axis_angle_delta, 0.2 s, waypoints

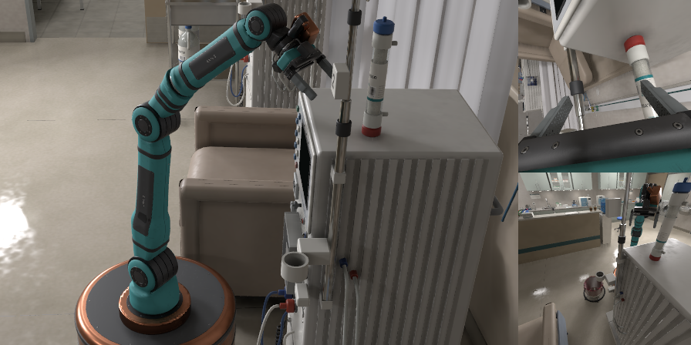R 462 480 1494, 55 62 -56, -75 67 1, 110. Camera 2075 161 2193, -86 9 -50, 8 100 3

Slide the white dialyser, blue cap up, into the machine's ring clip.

position: -3.3 4.8 2.1; rotation: 0.47 -0.42 0.78 8.4
